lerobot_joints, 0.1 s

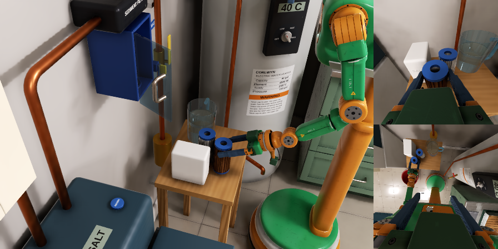R joints 151 3 -95 78 -29 101 -102, 228 19 1212, 0 0 -100, 0 -100 0, 80. L joints -24 7 2 76 -10 11 16, 350 222 738, 89 0 -46, 0 -100 0, 59. Torso joints 834. Camera 217 1123 1593, 22 -74 -64, -96 -30 1
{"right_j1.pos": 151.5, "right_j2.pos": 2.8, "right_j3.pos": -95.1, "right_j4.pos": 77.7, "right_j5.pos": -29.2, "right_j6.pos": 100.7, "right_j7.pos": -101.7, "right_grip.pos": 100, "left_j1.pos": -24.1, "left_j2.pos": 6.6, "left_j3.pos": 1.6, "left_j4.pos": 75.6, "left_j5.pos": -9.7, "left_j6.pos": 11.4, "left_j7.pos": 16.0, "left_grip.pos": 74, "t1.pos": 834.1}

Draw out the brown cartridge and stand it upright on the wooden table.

{"right_j1.pos": 151.4, "right_j2.pos": 2.9, "right_j3.pos": -95.1, "right_j4.pos": 78.0, "right_j5.pos": -29.2, "right_j6.pos": 100.6, "right_j7.pos": -101.7, "right_grip.pos": 100, "left_j1.pos": -24.1, "left_j2.pos": 6.6, "left_j3.pos": 1.5, "left_j4.pos": 75.6, "left_j5.pos": -9.0, "left_j6.pos": 11.4, "left_j7.pos": 15.4, "left_grip.pos": 62, "t1.pos": 832.2}
